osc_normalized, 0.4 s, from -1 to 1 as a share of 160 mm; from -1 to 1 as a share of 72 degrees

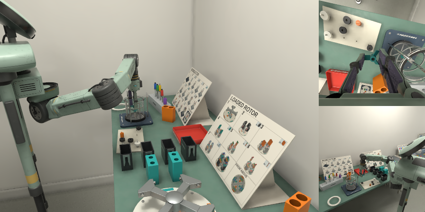R 659 -8 160, 0 0 -100, 15 99 0, 38. Base. Camera 168 -1134 624, 47 81 -36, 86 -51 -3

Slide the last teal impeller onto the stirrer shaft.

[0.280, 0.363, 0.372, 0.001, -0.001, -0.104, 0.46, 0.000, 0.000, 0.000]
